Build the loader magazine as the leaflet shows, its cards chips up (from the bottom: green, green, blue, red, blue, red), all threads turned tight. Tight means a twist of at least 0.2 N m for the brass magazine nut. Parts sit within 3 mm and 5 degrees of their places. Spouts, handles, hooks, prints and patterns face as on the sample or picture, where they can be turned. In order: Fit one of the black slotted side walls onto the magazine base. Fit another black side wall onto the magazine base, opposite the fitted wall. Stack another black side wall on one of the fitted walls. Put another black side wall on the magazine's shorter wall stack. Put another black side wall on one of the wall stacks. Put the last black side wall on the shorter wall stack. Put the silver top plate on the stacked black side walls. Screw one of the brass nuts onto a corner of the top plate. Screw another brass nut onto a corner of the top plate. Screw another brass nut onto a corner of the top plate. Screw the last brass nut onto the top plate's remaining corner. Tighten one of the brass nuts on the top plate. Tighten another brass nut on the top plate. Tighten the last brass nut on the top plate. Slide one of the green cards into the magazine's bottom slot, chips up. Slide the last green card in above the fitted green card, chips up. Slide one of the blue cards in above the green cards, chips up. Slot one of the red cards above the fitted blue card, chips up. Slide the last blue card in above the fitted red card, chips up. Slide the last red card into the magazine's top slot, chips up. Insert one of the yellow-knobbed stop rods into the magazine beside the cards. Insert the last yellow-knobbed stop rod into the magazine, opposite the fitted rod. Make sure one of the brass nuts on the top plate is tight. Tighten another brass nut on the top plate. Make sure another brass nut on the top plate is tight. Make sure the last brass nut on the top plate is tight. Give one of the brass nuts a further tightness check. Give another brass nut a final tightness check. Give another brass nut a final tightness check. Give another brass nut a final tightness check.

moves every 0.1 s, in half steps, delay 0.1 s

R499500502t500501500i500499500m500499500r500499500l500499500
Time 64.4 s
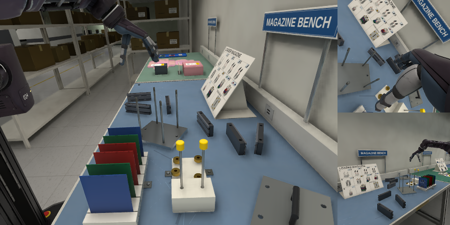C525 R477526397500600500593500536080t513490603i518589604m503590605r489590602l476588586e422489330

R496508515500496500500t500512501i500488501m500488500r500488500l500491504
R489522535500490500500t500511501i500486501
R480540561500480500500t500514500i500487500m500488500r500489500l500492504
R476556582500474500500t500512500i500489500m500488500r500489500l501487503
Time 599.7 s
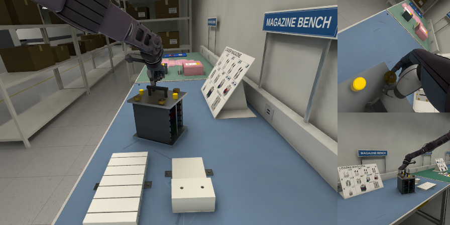C525 R483560437500600500505500600019t513517604i513563606m505536562r491534556l482533550e459491357

R497498503t500504500i500498499
R495498506
R495498506t500504500
Rt500504500i500501500
Ri500501500
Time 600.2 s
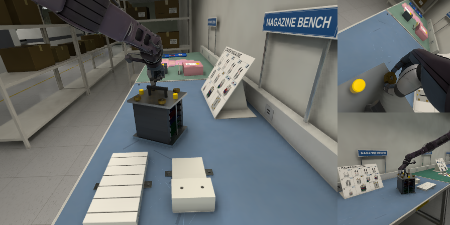C525 R482560437500600500505500600014t513522604i513561605m505536562r491534556l482533550e458491358

R497498500500502497500t500499500
R496498502501510498500t500505499i500494500m500500499r500500499l500500499
R496498502500518500500t501512497i502487498m500500498r500500497l500500498
R497498500500524500500t502520494i503481495m500500497
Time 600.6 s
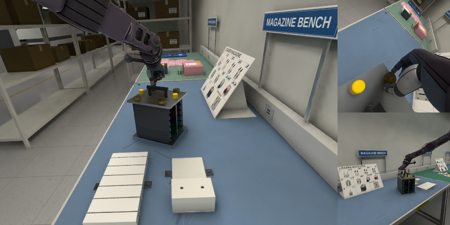C525 R482560437500600500510500599011t513523604i513558605m505536561r491534555l482533549e459491357

R497496500500526500500t502519493i502483494m500500497l501500498
Rt502520493i502481494m500500497r500500498l501501498
R496496502500508500500m500500497r500500498
Rr500500498l500500498
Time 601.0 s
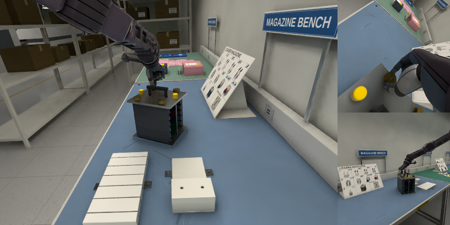C525 R482560437500600500522500598010t512524604i514557605m505536557r492534552l482534547e459491356

Rm500500497r500500498l500500498
hold
Rt504521493m500500498r500500498l500500498
hold
Rm500501499r500501498l500501498
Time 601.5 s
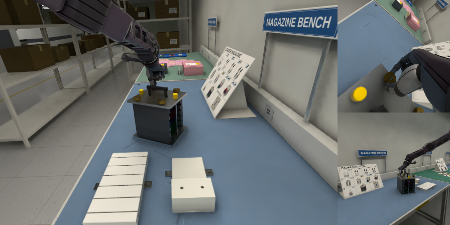C525 R482559437500600500522500597010t512524604i514557605m505537554r492534549l482534544e459491356

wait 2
Rt505530487i503473489r500501499
Rt507536481i505467483
R497496500500506500500t507538480i505466482m500501499r500501499
R496496502500512500500
R497496500500516500500
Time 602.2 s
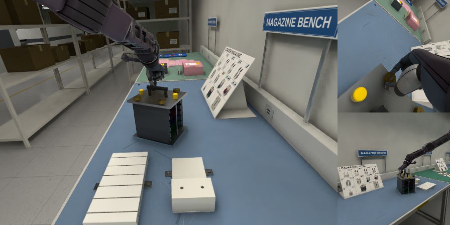C525 R482559437500600500526500597010t512524604i513556605m505538553r492536547l482535543e459491355

R497496500500516500500
hold
hold
hold
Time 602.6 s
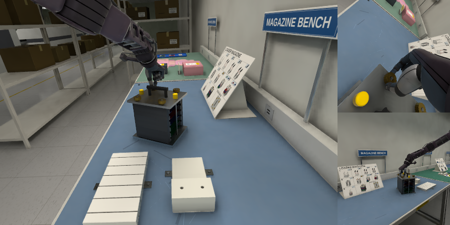C525 R482559438500600500532500595010t510524604i513556605m505538553r492536547l482535543e459491355

R499496502501508498500
R499496502501516498500t510538480
R499496502500522500500e500498500
R497496500498522499500
hold
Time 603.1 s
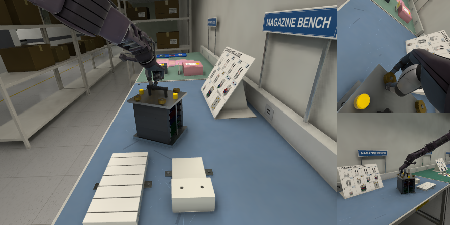C525 R482559438500600500541500591010t510524604i514556605m505538553r492536547l482535543e459492355

R497496500500508500500t512538479i506467483
hold
hold
R498496499501504498500
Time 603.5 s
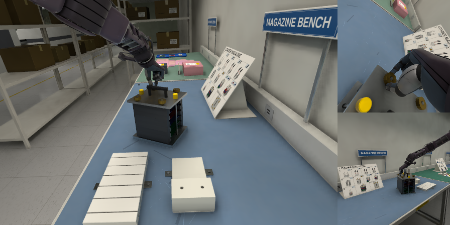C525 R482559438500600500545500589010t509524604i513556605m505538553r492536547l482535543e459492355

R498496499500508497500
R497496500498512499500
R497496500500512500500
Rt514538479
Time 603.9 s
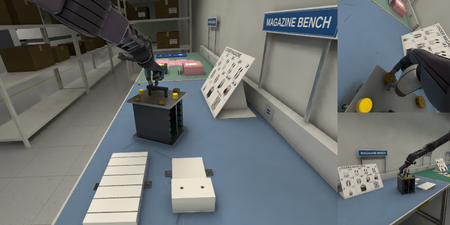C525 R482559438501600500549500587010t509524604i513556605m505538553r492536547l482535543e459493355

R498496499500504500500
hold
hold
hold
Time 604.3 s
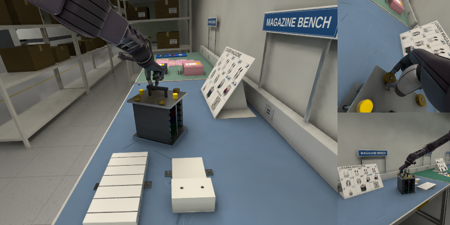C525 R482559438500600500551500586010t510524604i513556605m505538553r492536547l482535543e459493355

R497496500500492500500t508522493i502482494
R497496500500482500500t499500500i500499500
R497496500500476500500t500498500i500502500
R497498500500476500500t500496500i500504500
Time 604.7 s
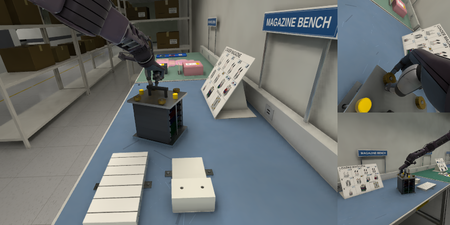C525 R482559438500600500543500590013t509522605i513558605m505538553r492536547l482535543e459492355

R497498500500484500500t501492499i500507500m500499502r500500501l500500501
Rt502493499m500499506r500497503l501498502
Rt502497500i500501500m500498506r500498505l500498504
Rm500499506r500499503l500499503
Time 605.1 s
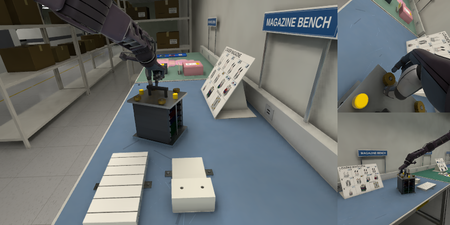C525 R482559438500600500536500593022t511515604i513564605m505537558r492533550l482533545e460491355

Rt501501501m500500504r500500502l500500502
Rr500500502l500500501
Rt501501500m500500502l500500501
R497502497r500500502l500500501
Rm500500501r500500503l501500503
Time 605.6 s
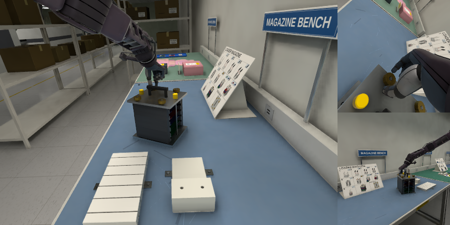C525 R482559438500600500536500593020t512516605i513562605m505536562r492533553l482533547e460491355

hold
hold
R497482500t500499500i500501500
R501466498
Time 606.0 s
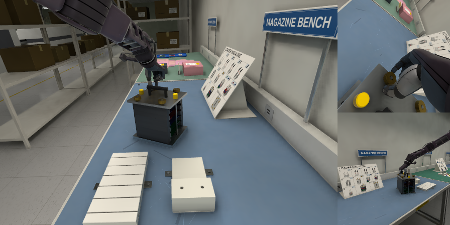C525 R482559437500600500536500593020t512517604i513562605m505536562r492533556l482533550e460491355

R524458484501506498500
R551468467500512500500
R578480451500518500500
R589494444500520500500
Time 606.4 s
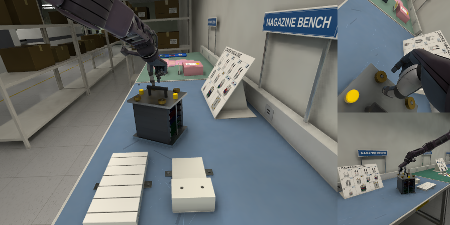C525 R489553434500600500541500591021t512516604i513563605m505536562r492533556l482533550e464488350

R579510449498518499500
R561522462498514499500
R532530480
R511532493
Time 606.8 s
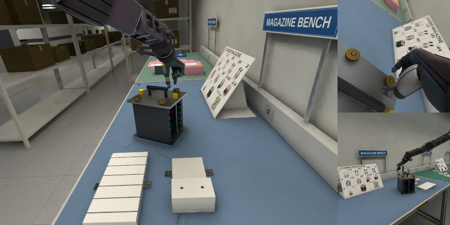C525 R503555425500600499550500586021t512516604i513563605m505536562r492533556l482533550e465488348

R498522499
Ri500499500
hold
hold
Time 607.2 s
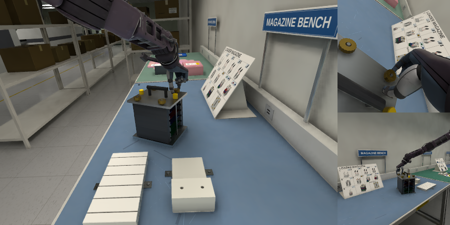C525 R504559424501600499551500586022t512516604i513565605m505536562r492533556l482533550e463490350

R499500507t500505500i500499500
R502500513502502501500i500500501
R501498514t500505500i500501500
Rt500504500i500501500
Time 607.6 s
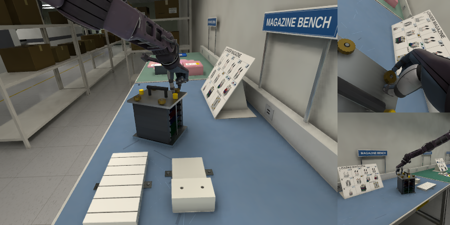C525 R505559426500600500551500586017t512520604i513565606m505536562r492533556l482533550e462489353

Rt500504500
Rt500499500i500498500
R498498499501508498500t501505499i501493499m500500499r500500499l500500499
R497500500501518498500t501512497i501486498m500500497r500500498l500500498
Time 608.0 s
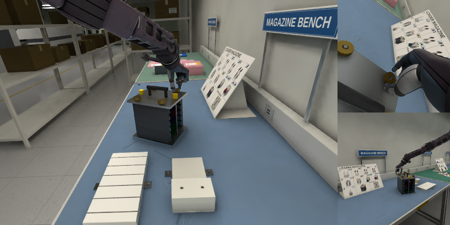C525 R505559426500600500552500585015t513522604i513563605m505536562r492533556l482533550e462489353

R497502500500526500500t502520494i502480495r500500497e502498501
R496500502500526500500t502519493m500500497l501500498
R497500503498518499500t503520493i502483495m500500497r500500498l501500498
Rt504520493r500500498
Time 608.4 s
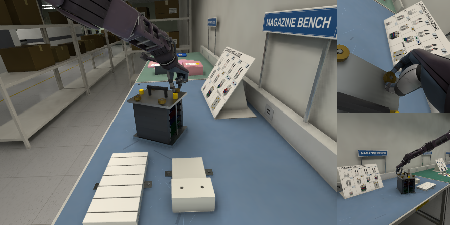C525 R505560426500600500565500576009t511524604i513558605m505537558r492533553l483533547e462489353

Rm500500497r500500498l500500498
Rr500500498l500500498
hold
Rt507530487i504475490m500500498r500500498l500501498
Rt508536482i505469485
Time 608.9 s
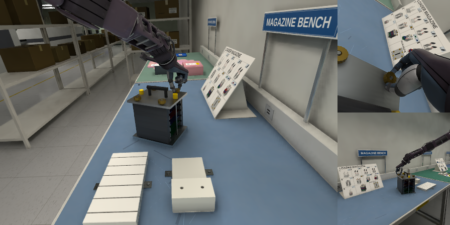C525 R505560426501600500565500576010t511524604i513557604m505537555r492533550l483533545e462489353

R499500502500504500500t508538480i506467484m500501498r499501498
R500500500500508500500l500501499
R499500502500514500500
R497500500500516500500t509538480r500501499
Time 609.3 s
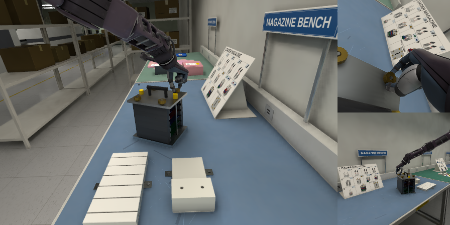C525 R505560426500600500567500574009t510524604i514556604m505537553r491534548l482534543e462489353

R497500500500514500500
hold
hold
hold
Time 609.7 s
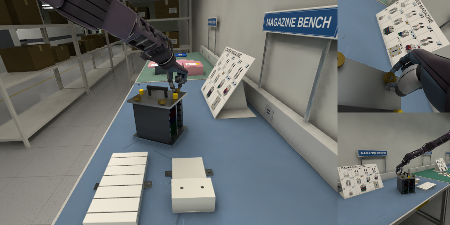C525 R505560426500600500573500569009t509525604i515556605m505538553r492535547l482535543e461490354

R499500502500510500500t511538479i504468483r500501499
R499500502500520500500
R497500500500526500500
R497500500500526500500
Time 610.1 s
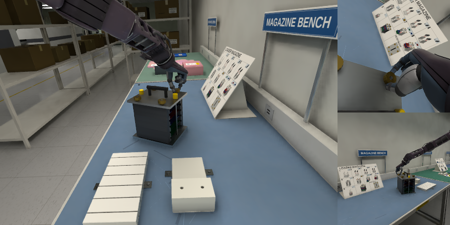C525 R505560426500600500579500562009t509525604i515556605m505538553r492536547l482535543e461490355

R499500502500518500500t513538479
hold
hold
hold
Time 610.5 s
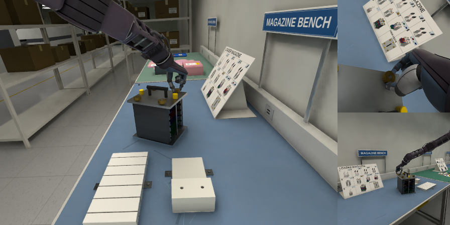C525 R505560425500600500584500555008t512526604i513556604m505538553r492536547l482535543e460490355

hold
R495500506500488500500i506469484
R495500506500476500500
R495500506501468498500
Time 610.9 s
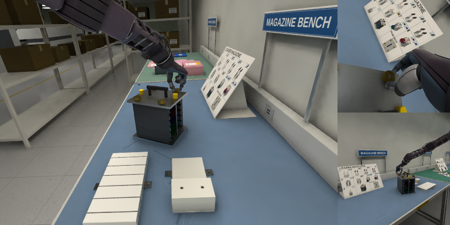C525 R505560425500600500580500560008t512526604i513556604m505537553r492536547l482535543e460490354

R495498506501470498500
R494498508503480500500
R492498509502490501500
R492500509
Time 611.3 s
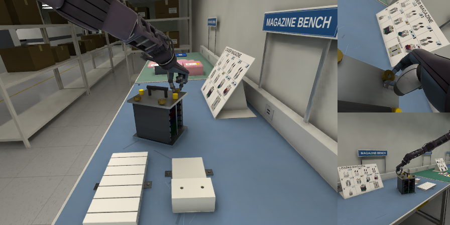C525 R505560425500600500571500570008t516526604i512556604m505537553r492536547l482535543e462490353

R492500509500498500500
hold
Rt505537480i506469485
R497500503500500500500
hold
R497500503
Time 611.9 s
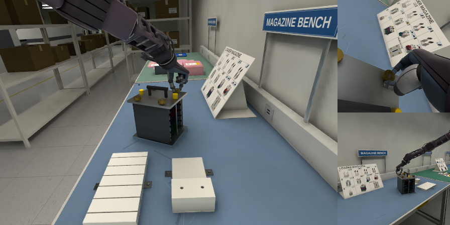C525 R506560425500600500571500571008t516526604i513556604m505537553r492536547l482535543e462490353

hold
R499500502500500500500
hold
hold
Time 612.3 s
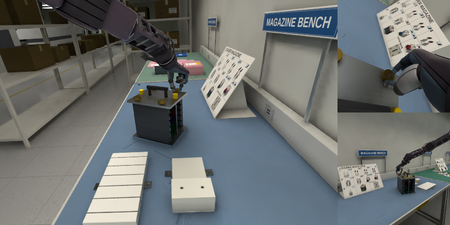C525 R506560425500600499571500570007t516526604i513556604m505537553r492536547l482535543e462490353

Rt502536480i506468484
hold
Rt501520493i503483494
Rt501500500i500500501
Rt501498500i500502500
Rt501497500i500504500
Rt500492500i500506500m500499502r500500501l500500501
Rt498492500i500507501m500500505r500499505l500499503
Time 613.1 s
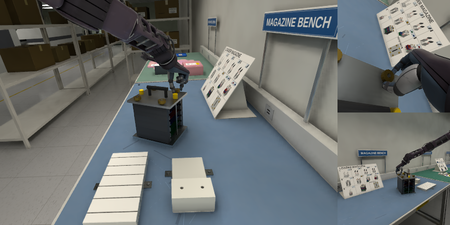C525 R506560425500600500571500570013t516522604i513559605m505537553r492536547l482535543e462490353

Rt497494500i500502501m500499506r500499504
Rt497498500i500499500m500500505l500499504
Rt498500500m500500504r500498503l500499503
Rt499501500m500500503l500499503
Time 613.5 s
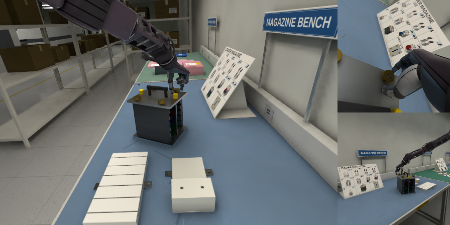C525 R506560425500600500571500570021t513515604i513563605m505537560r492534551l482534547e462490353

Rr500499503l501499502
Rl501500501
Rl500500501
Rr500501501
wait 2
R496496502500498500500
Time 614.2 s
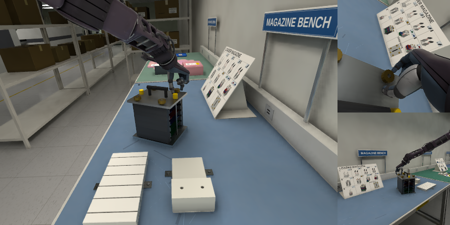C525 R506560425500600500571500570020t513516604i513562605m505536562r492534555l482533550e462490353

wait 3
Rt500501500i500499500
Rt500506499i500495499m500500499r500500499l501500499
R497500500501498498500t500501500i500499500m500500501r500500501l501500500
R495498503501490498500i500501500m500500501r500500501
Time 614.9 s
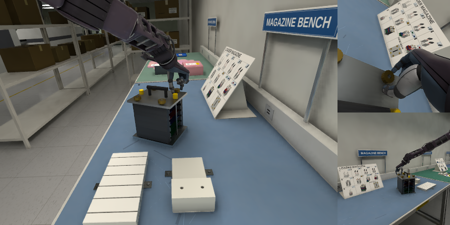C525 R506560425500600500570500571016t513519604i513560605m505536561r492534555l482533550e462490353

R492498506500482500500
R492498506500476500500
R493498505500476500500
R496498502501482498500
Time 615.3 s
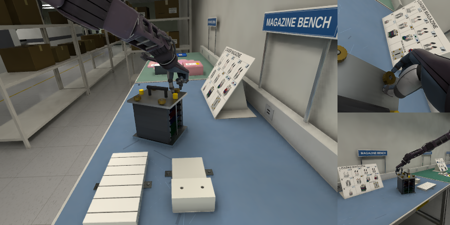C525 R505560426500600500562500579018t513518604i513562605m505536563r492534556l483533550e462489353

hold
hold
R497498500
hold
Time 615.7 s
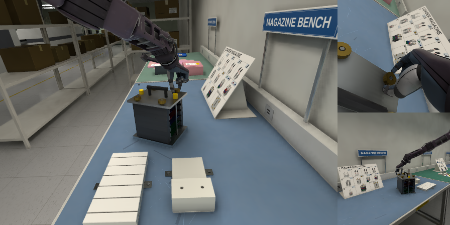C525 R505560426501600500557499582018t513518604i513562605m505536563r492534556l483533550e462489353

hold
R497498500499500502500t500505500i500496500
hold
Ri500496500
Rt500499500i500496500
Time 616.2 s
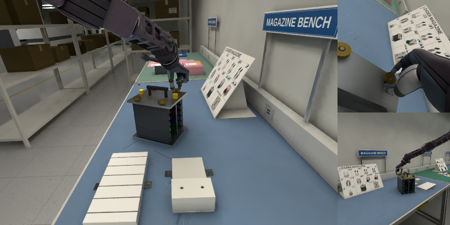C525 R505560426500600500557500582014t513520605i513558605m505536563r492534556l483533550e462489354

Rt500499500
R497498500500502500500t500503500i500498500
R496500499500512500500t501510498i501493498m500500498r500500498l500500499
R496498499500526500500t501516496i502487496m500500497l500500498
R496498499500544500500t501517495i502485495r500500497
R497498500500556500500i502484495m500500497l501500498
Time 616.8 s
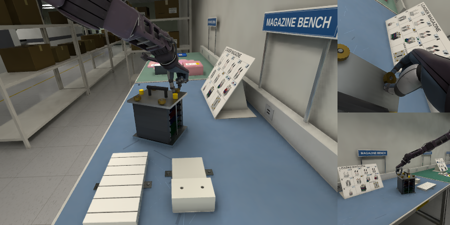C525 R505560426500600500565500576011t512523604i513556605m505536560r492534554l482533549e461490353

R497498500500554500500t503516495m500500497r500500498l501500498
R497498500500542500500t506516495r500500498
R498498499500524500500i501485496m500500497r500500498l500500498
hold
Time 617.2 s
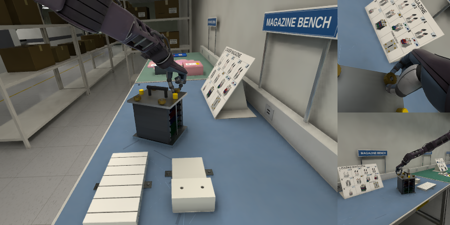C525 R505560426500600500585500552010t509523604i513556605m505536557r492534552l483533547e459491356

Rt508516496m500500497r500500498l500500498
hold
hold
R495498503500508500500m500501499r499501498l500501499
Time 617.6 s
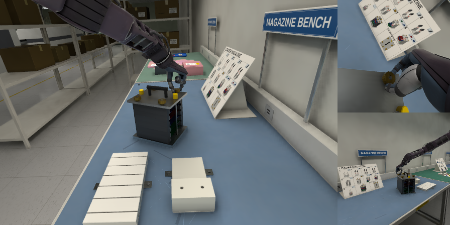C525 R505560426500600500586500550010t510523604i513555605m505536554r492533549l483533544e459491357

R495498503500520500500
R495498503500534500500
R495498503500542500500
R493498505500540500500t509517495r500501499l500501499
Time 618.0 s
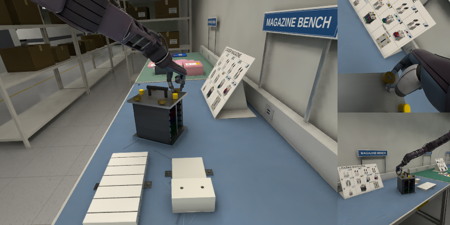C525 R505560426500600500594500534010t509523604i513555605m505537553r491534548l482534544e457491360

R493498505500532500500
R494498508500518500500
R494498508
Rt511516495i502488496r500501500
